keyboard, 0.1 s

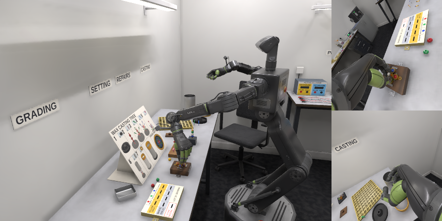R 340 377 1889, -69 57 -44, -53 1 85, 8, tips 18 30 106, 18 64 107, 6 43 74, -10 40 66, -21 39 59. L 59 635 1069, 0 100 -1, -45 1 89, 5, tips 15 -35 124, 24 -58 125, 6 -53 126, -10 -42 60, -22 -40 55. Base. Camera 697, -1 32 95, 100 3 0

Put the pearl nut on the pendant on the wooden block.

L> f1 w1 x5
